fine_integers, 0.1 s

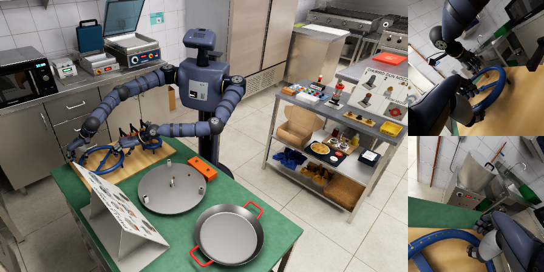R 735 -402 936, 0 0 -100, 57 -82 0, 38, tips 15 20 124, 21 73 125, 4 73 125, -12 74 122, -28 76 109. L 614 -231 938, 25 -36 -90, -51 74 -44, 38, tips 15 -21 124, 21 -73 125, 4 -73 125, -12 -74 122, -28 -76 109. Base. Camera 1436 545 1819, -76 -29 -59, -37 93 2
73536,-40229,93588,-29974,-9326,-15,3768,1514,2029,12415,2096,7308,12519,407,7286,12521,-1242,7389,12178,-2769,7580,10922,61413,-23064,93849,-8723,28048,-6530,3755,1521,-2085,12397,2099,-7338,12506,408,-7342,12513,-1243,-7367,12169,-2767,-7582,10944,0,0,0

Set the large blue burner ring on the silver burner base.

73520,-40236,92094,-29978,-9320,-43,3777,1526,1996,12420,2094,7382,12554,409,7303,12526,-1244,7378,12178,-2775,7617,10902,61501,-23099,92355,-8724,28039,-6554,3808,1532,-2040,12403,2095,-7344,12479,411,-7362,12518,-1246,-7356,12170,-2770,-7598,10949,15,1,5
